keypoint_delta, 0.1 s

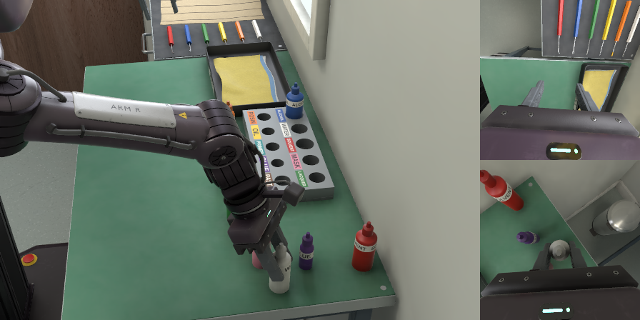R 62 756 684, 39 91 -16, -38 0 -92, 33. L -201 659 1443, 20 98 2, 97 -21 13, 60. Base. Camera 1610, 0 62 79, 100 1 0

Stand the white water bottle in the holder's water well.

R500488500499500495502500504 L500500500 B500500500
